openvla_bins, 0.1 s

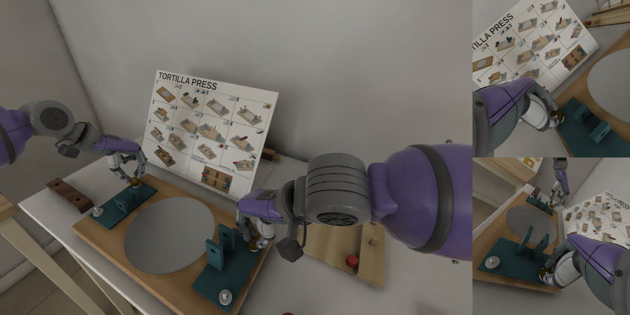R 37 158 422, 1 81 59, -68 -43 59, 11, tips 16 34 125, 24 60 125, 6 59 125, -10 40 66. L -275 48 569, -1 81 59, -69 42 -59, 12, tips 15 -33 125, 24 -60 126, 6 -60 125, -10 -40 66. Base. Camera 446, 0 -81 -59

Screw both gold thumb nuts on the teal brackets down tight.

128 129 129 128 135 132 30 128 128 128 128 128 128 128 128 128 128 128 128 128 129 129 128 135 132 30 128 128 128 128 128 128 128 128 128 128 128 128 128 128 128
